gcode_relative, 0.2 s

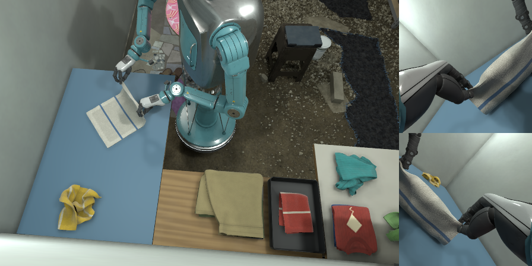R 473 -86 109, 49 23 -84, 76 35 54, 1, tips 13 32 124, 21 47 125, 2 48 126. L 424 130 108, 54 2 -84, -84 -4 -54, 0, tips 15 -35 124, 22 -51 126, 2 -49 125. Base. Camera 399 779 1213, -17 -37 -92, -93 37 2

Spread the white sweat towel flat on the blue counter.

T1 G91 G1 X-21.6 Y-4.7 Z-18.7 A-0.2 B0.1 C0.0 S0.0
T2 G91 G1 X-21.5 Y-4.7 Z-18.6 A0.0 B0.5 C0.0 S0.0
